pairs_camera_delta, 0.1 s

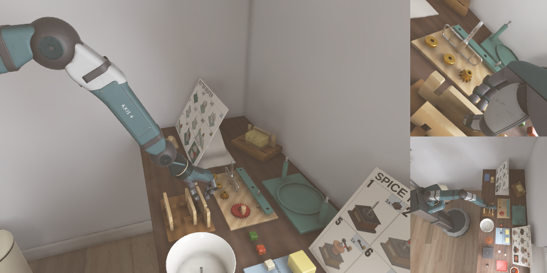R -12 197 869, 2 87 50, 94 -18 29, 17, tips 15 31 124, 24 63 126, 6 62 125. Base. Camera 1456, -2 -87 -50

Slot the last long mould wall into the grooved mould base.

position x=+2 y=+4 z=-8 rotation rx=+0.0 ry=+0.6 rz=+0.4 grip=+1 thumb thumb_x=+0 thumb_y=+0 thumb_z=+0 index index_x=+0 index_y=+0 index_z=+0 middle middle_x=+0 middle_y=+0 middle_z=+0 | base forward=+0 left=+0 turn_left=+0.0
